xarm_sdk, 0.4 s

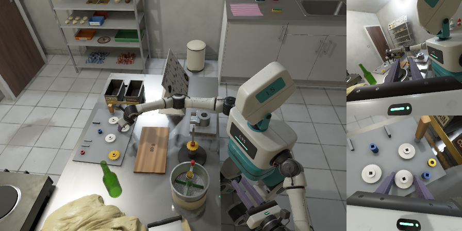R 639 -549 28, 19 -45 -87, -93 -38 0, 66. L 361 230 328, -5 -100 -7, -98 6 -18, 32. Base. Camera 781 549 1210, -29 -63 -72, -90 44 -3
right.set_servo_cartesian([638.6, -548.6, 28.2, -179.8, -29.1, -67.8])
right.set_gripper_position(437)
left.set_servo_cartesian([361.3, 229.7, 328.0, -111.6, -79.1, -161.8])
left.set_gripper_position(211)
base.move(0.0, 0.0, 0.0)

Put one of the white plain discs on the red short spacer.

right.set_servo_cartesian([628.9, -533.1, 66.7, -179.8, -29.1, -62.4])
right.set_gripper_position(372)
left.set_servo_cartesian([361.3, 229.7, 328.0, -111.6, -79.1, -161.7])
